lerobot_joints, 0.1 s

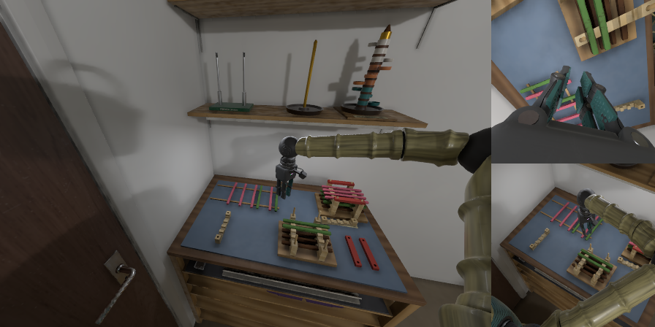R joints 120 49 57 108 -74 -76 20, 711 -251 187, -1 -1 -100, -53 85 0, 22. Torso joints 671. Base. Camera 140 -10 694, 86 -9 -51, -11 -99 0
{"j1.pos": 120.0, "j2.pos": 48.9, "j3.pos": 56.5, "j4.pos": 108.4, "j5.pos": -74.3, "j6.pos": -75.6, "j7.pos": 19.7, "grip.pos": 19, "t1.pos": 670.8, "forward.pos": 0.0, "left.pos": 0.0, "turn_left.pos": 0.0}

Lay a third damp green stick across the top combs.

{"j1.pos": 117.5, "j2.pos": 44.1, "j3.pos": 56.5, "j4.pos": 102.8, "j5.pos": -73.6, "j6.pos": -73.4, "j7.pos": 28.3, "grip.pos": 19, "t1.pos": 671.0, "forward.pos": 0.1, "left.pos": 0.0, "turn_left.pos": 0.0}
